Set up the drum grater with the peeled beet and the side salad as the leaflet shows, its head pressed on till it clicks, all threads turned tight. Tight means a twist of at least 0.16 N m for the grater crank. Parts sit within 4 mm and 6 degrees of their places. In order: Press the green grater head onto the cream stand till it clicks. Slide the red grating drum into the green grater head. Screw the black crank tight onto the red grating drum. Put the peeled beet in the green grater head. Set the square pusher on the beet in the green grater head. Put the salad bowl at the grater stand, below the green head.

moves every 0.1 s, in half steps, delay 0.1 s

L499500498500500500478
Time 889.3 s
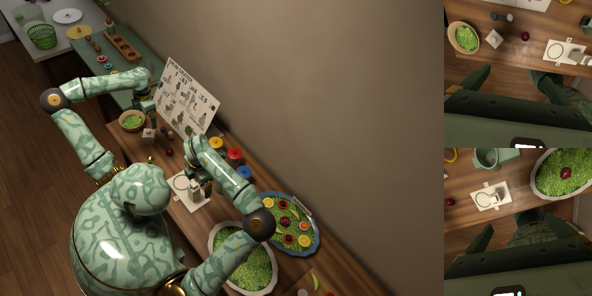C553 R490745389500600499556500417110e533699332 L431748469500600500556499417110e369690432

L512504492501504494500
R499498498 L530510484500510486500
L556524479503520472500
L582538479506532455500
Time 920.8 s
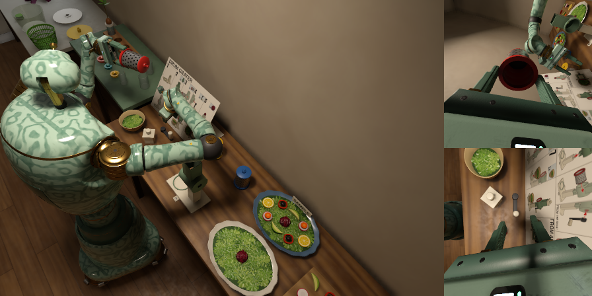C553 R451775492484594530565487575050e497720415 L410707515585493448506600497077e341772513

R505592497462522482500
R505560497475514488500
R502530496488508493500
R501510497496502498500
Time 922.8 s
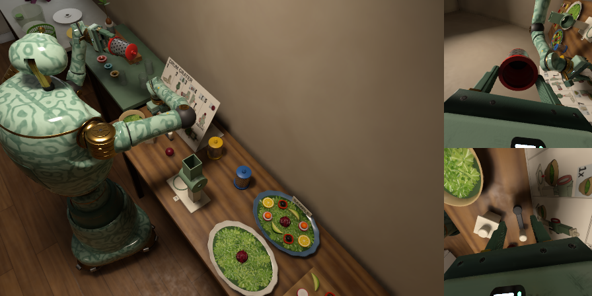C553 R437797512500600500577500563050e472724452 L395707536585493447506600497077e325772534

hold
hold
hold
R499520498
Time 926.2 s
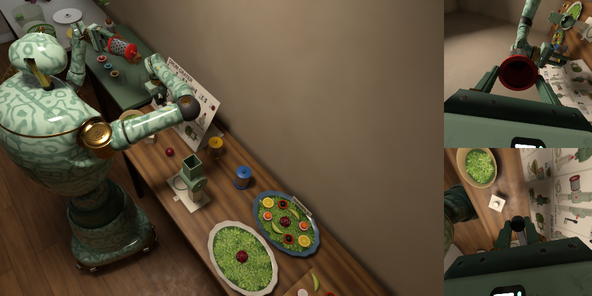C553 R441758505500600500578500563027e477703443 L394707536585493447506600497077e325772534

R513402479
R512408482499500498500
R510420486
R506442491
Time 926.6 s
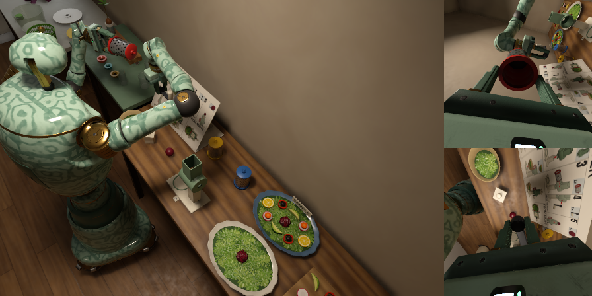C553 R444740501500600500578500563027e477691438 L394707536585493447506600497077e325772534

R504464495
R502482496
hold
hold
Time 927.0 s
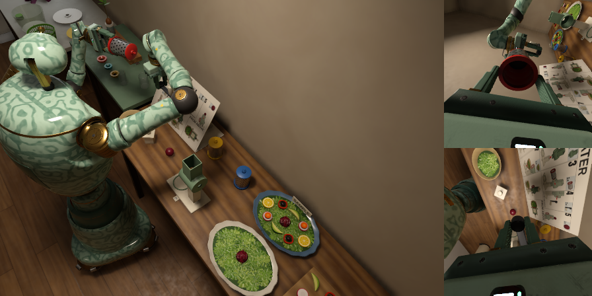C553 R445730500500600500578500563027e475686436 L394707536585493447506600497077e325772534

hold
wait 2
B499496498
B497490495
B494483491
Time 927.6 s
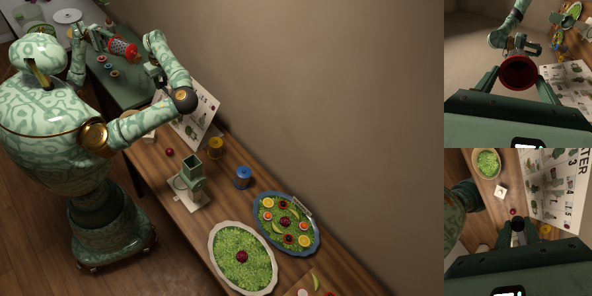C553 R445731499500600500578500562027e476686435 L395707535585493447506600496077e326772534

B491476488
B489470485
B487465482
B486460479
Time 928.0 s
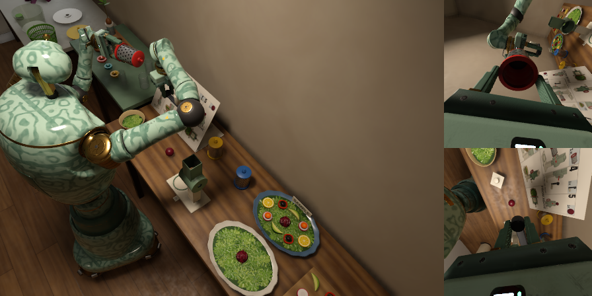C553 R453731487500600500580500560027e481686422 L404707525583493444506600496077e335772526

B484457477
B483454476
B482452475
B482451475
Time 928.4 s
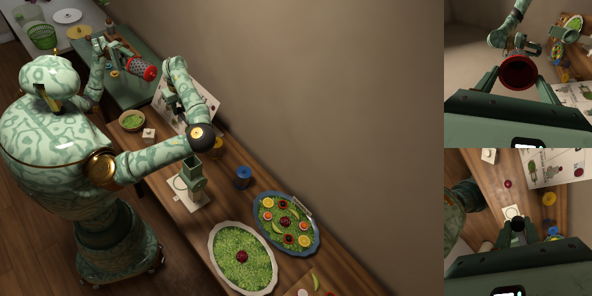C553 R469731459500600500585500553027e491686396 L423707501578493438505600496077e352772509

B483452475
B483453476
B484456477
B485459479
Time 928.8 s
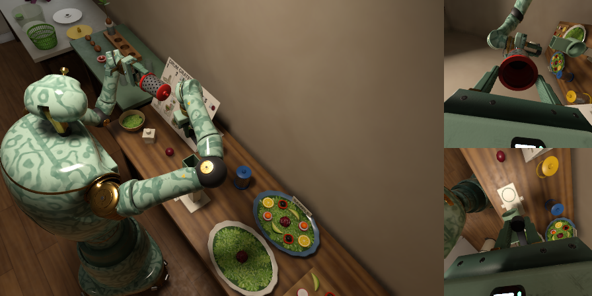C553 R482731431500600500588500547027e499686366 L439707476573493432505600496077e369772490

B487464481
B489469484
B491475487
B494482490
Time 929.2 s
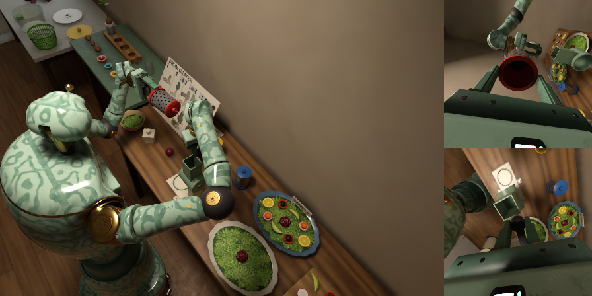C553 R490731412500600500591500542027e504686343 L449707459570493429505600495077e381772474

B496489494
B498495498
hold
hold
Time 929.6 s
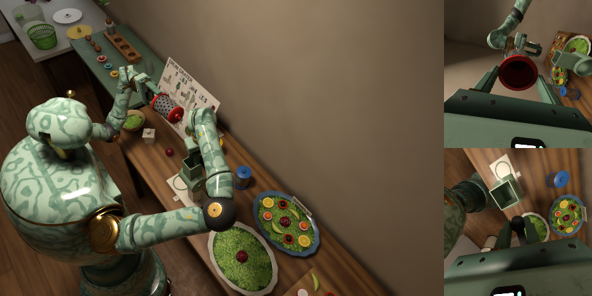C553 R492731404500600500591500540027e505686335 L453707452568493427505600495077e385772468

hold
hold
R502512496508494504500 L501510497498500501500
R506530494515486512500 L499524496498502504500
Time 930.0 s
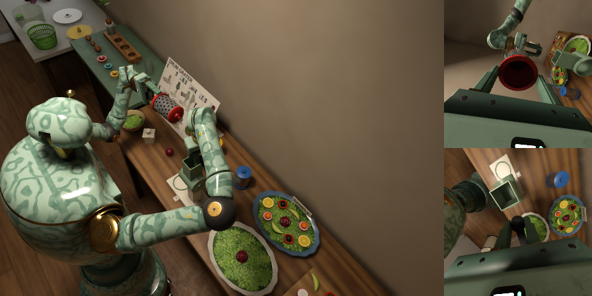C553 R492731405500600501591500541027e505686335 L452707452568493427505600495077e385772468

R514550488528476520500 L502544492493504512500
R519564485540466524500 L502562489487506521500
R522566486550464524500 L503578486483508528500
R522562486552464523500 L502584484482508531500e464526476
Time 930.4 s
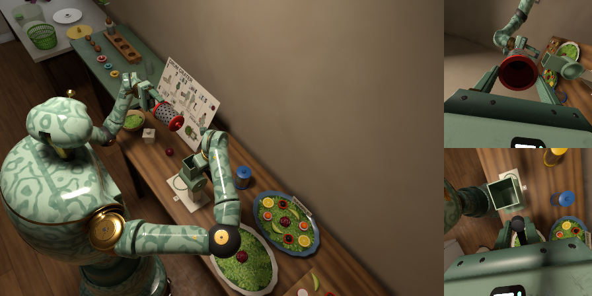C553 R495743402482596523581501559027e509700322 L453718451567496425493599488077e380776465

R519560485554464519500 L501586487483508528500e467526469
R518556483556466515500 L502586489485508524500e468524471
R515548483555472514500 L502586489486506519500
R512544482554476512500 L502588492490504514500
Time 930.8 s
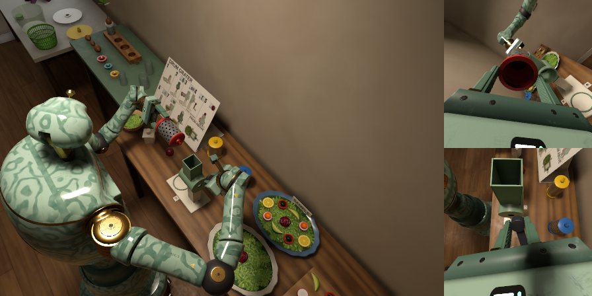C553 R499756399460576551563483575027e505718303 L454738448562500422472593477077e373782459

R509540484552478509500 L501586494496502508500
R504536485550482507500 L501584494
R503532486549484506500 L503578493e489516459
R501528487550486503500 L501568494
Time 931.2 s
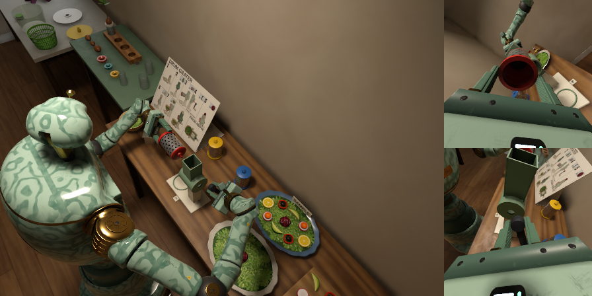C553 R501764396447553567555461574027e500727294 L454755447561500421467591475077e367786452

R496524491552488502500 L501562494
R492522491552492502500 L502556496
R489516495550494503500 L501544497
R489510498547496502500 L501534497
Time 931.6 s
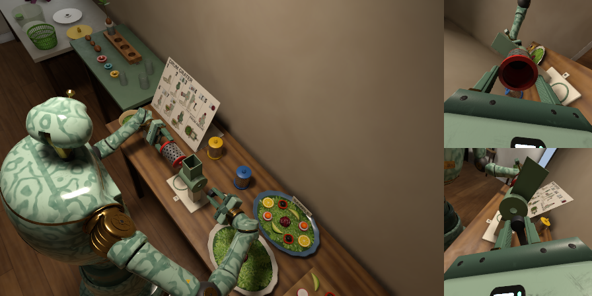C553 R500770393440520578550433555027e497736292 L455770445561500421467591475077e366788446

R491504504536498500500 L501522497
R490500507523498499500e498518511 L499512498
R493500504512500499500e502506506 L499504498
R497498502503500501500
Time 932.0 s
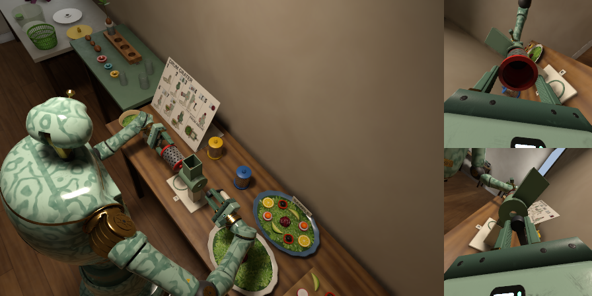C553 R498771394439500579549422539027e496743295 L455775445561500421467591475077e365789444

hold
hold
R499500498
hold
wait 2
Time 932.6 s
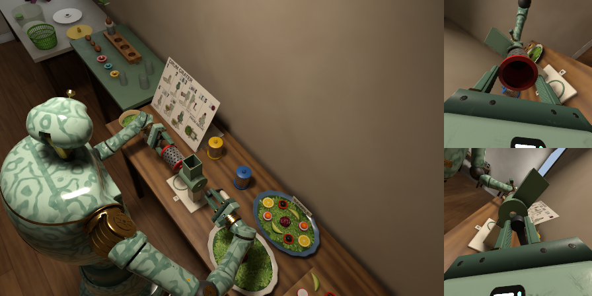C553 R498771394439500579550422539027e496743295 L455775445561501421467591475077e365789444

L512496492499498498500
L522494483
L527494475e525500476
L525496473
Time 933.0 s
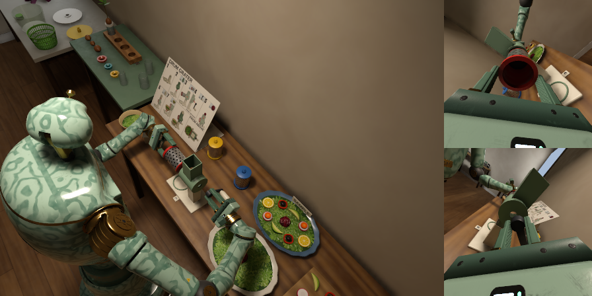C553 R498771394439500579550422539027e496743295 L458774442562500421467591474077e367789442

L524498474
L523498473
L528498462
L535498452
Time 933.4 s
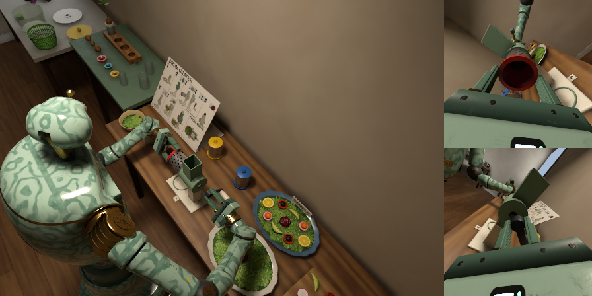C553 R498771394439500579550422539027e496743295 L464774436562500421468591474077e372789438

L537500451
L535500455e528498459
L529500464e524496467
L522498471e510498486
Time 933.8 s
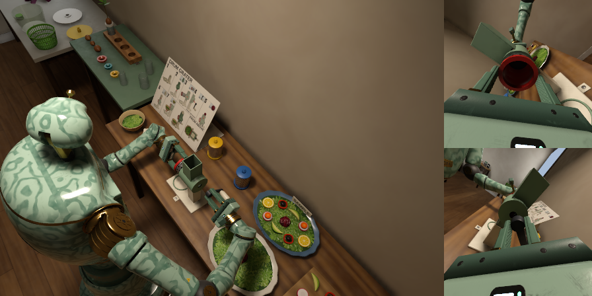C553 R498771394439500579550422539027e496743295 L471774427562500421468591474077e378789430

L514498478e500500500
L510498486498500501500e498500504
L506498494e499500503
L501498497e498500501
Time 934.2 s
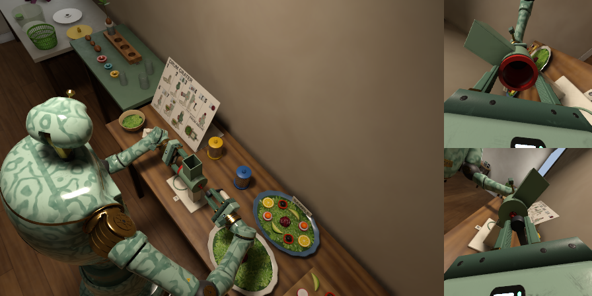C553 R498771394439500579550422539027e496743295 L475774422562500422467591474077e379788429

hold
hold
R488506508
R478514517499498498500
R474516519
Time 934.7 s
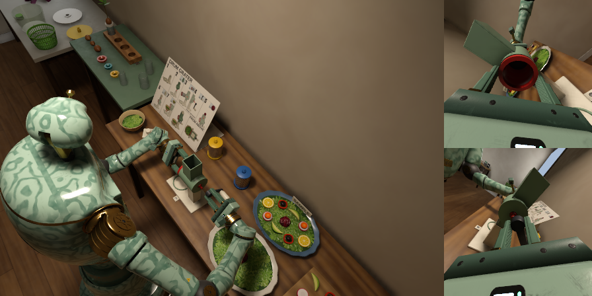C553 R497772395439500579550422539027e496744295 L475773422562500422467591474077e379788429

R476512518499498498500
R481506515
R487500513
R491498511
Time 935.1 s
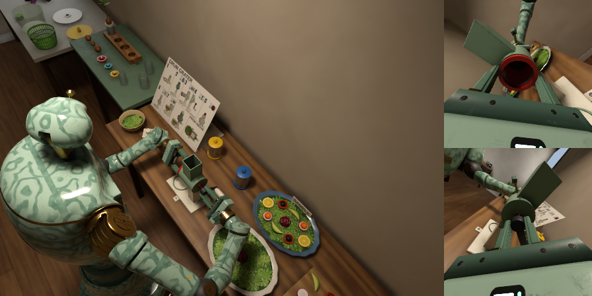C553 R493774399437501578548422540027e496746298 L475774422562500421467591474077e379788429

R492500510498500504500
R493500504483500521500
R494500502466500542500
R496500501449500561500
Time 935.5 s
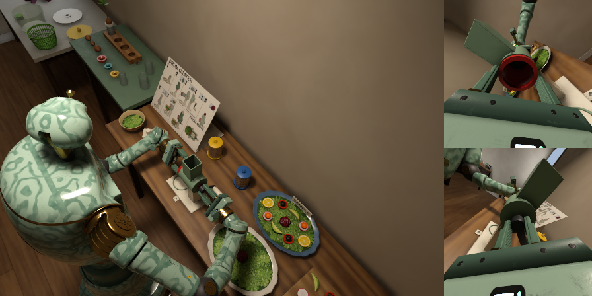C553 R491774401437501578554428544027e496746298 L475774422562500422467591474077e379788429

R496500501440500572500
R494500502436500577500
R494500502437500578500
R494500502435500579500
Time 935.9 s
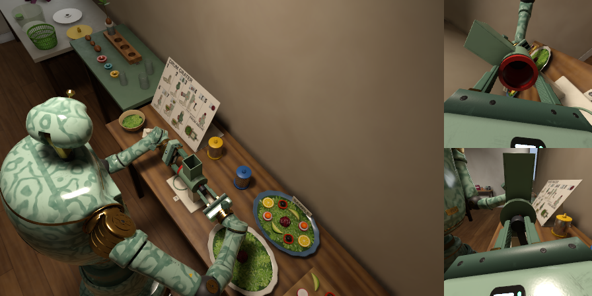C553 R491774401438501578576476561027e497744299 L475774422562500421467591474077e379788429

R496500501435498579500 L502498496500498500500
R496500501437500578500
R493500500437500578500
R493498500437500578500
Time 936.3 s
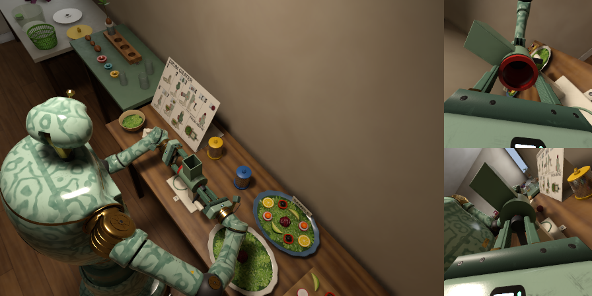C553 R491774400438501578564558550027e499741300 L475774422562500422467591474077e379789429

R493498500435500579500 L501498497
R494498502435500579500e512478511
R494498502438498577500
R494498502445498565500
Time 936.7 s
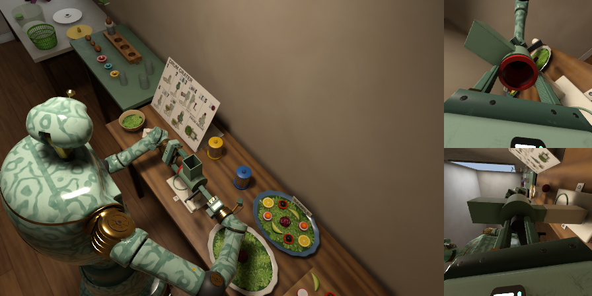C553 R491774400438501579514598510027e501737300 L475774422562500422468591474077e379788429

R496500501456500553500
R498500497475500531500
R502500492491498511500
hold
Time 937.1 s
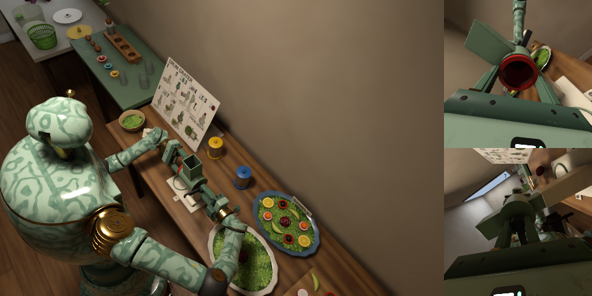C553 R491774400438501579476595480027e502734301 L475774422562500422467591474077e379788429

hold
R501500497500500500515
hold
R513500484
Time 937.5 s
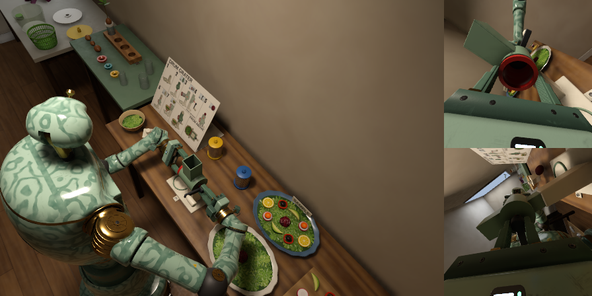C553 R491774400438500579475595480035e502734301 L475774422562500422467591474077e379788429

R521504469501498494460
R501528458514498467460
R474550450527496439467
R451548444533494427500
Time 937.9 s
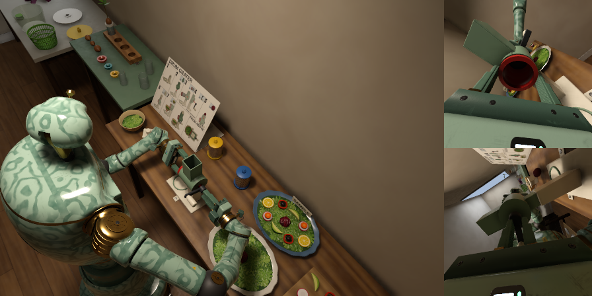C553 R493777394438504578485598484002e501734298 L475774422562500422467591474077e379788429

R442526445534490425500
R451482456531486424500
R466442470531484424500
R486416490532480426500
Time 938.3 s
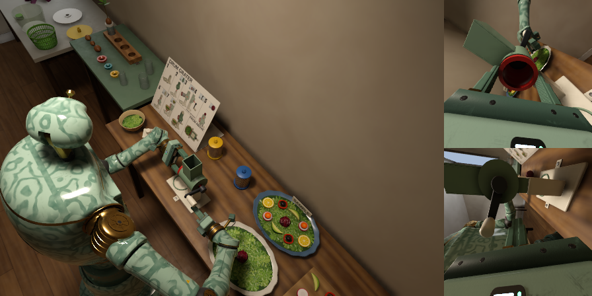C553 R482781383439520577541591509000e495730286 L475774422562500422467591474077e379788429

R507402507529478432500
R538400532518486459500
R564410553
R585442570
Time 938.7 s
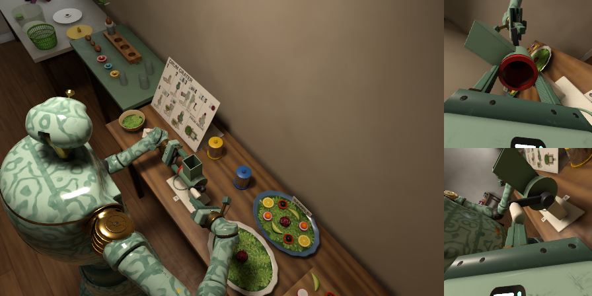C553 R484762385442533574574559532000e492721280 L475773422563499422468591473077e379788429

R597480580e554514591
R594526579
R583566570
R558604550
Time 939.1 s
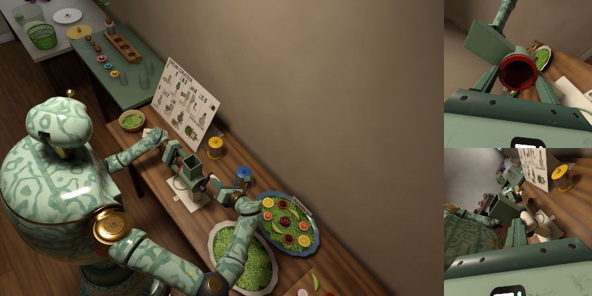C553 R504757401441533574574559533000e503724298 L475773422562500422467591474077e379788429

R531626528
R495632496
R463624470499502498500
R433598443
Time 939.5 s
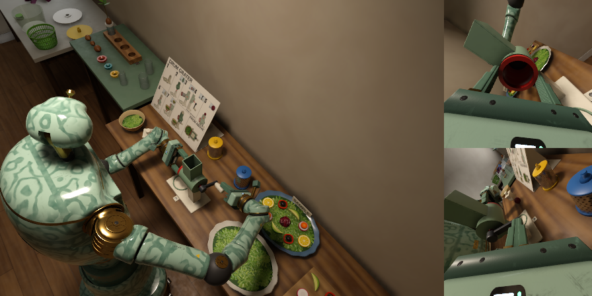C553 R511781407441532574573559533000e505736312 L475774422562500422467591474077e379788429

R412566426
R401518420
R401476420
R414434432
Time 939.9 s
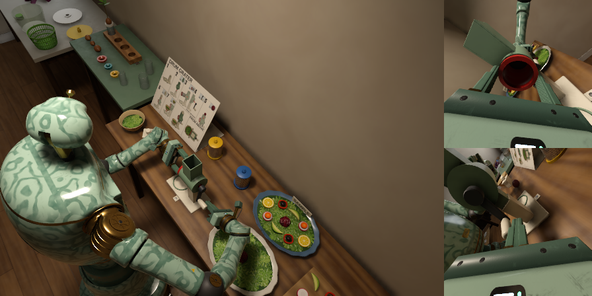C553 R496796395442533574574559532000e499739297 L475774422562500422467591474077e379788429

R432402449
R463378474
R497370499
R532380529
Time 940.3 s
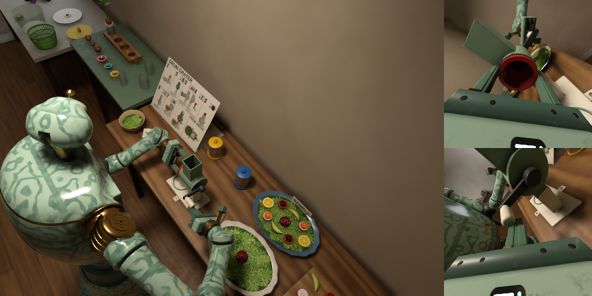C553 R480776382442534574575559531000e492725280 L475773422563500422467591474077e379788429

R560400554
R584434571
R597472580e553514587
R595518578e549524599
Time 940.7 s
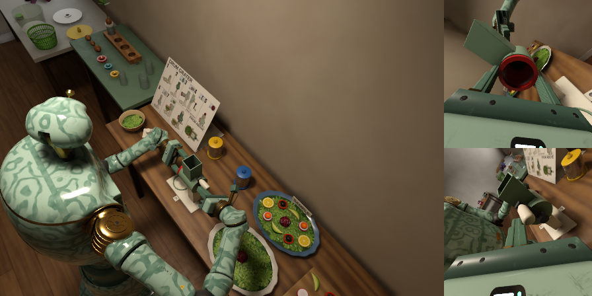C553 R492755392441534574574559532000e497724287 L475773422563500422467591474077e379788429

R587560572
R564598553
R537622530
R500630500
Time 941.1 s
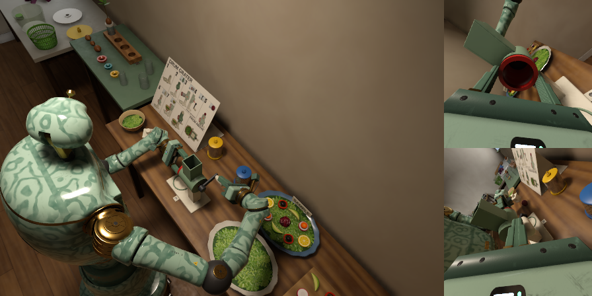C553 R509763406441533573574559533000e505731308 L475773422562500422467591474077e379789429

R468628473
R437604448
R416572431
R405526422
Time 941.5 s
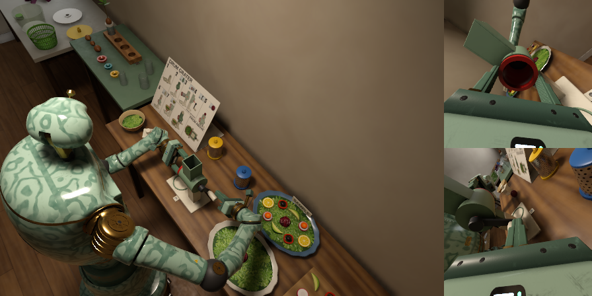C553 R504792403441533574574559532000e502742308 L475774422562500422467591474077e379789429

R401484420
R412440429
R429406444
R457382468
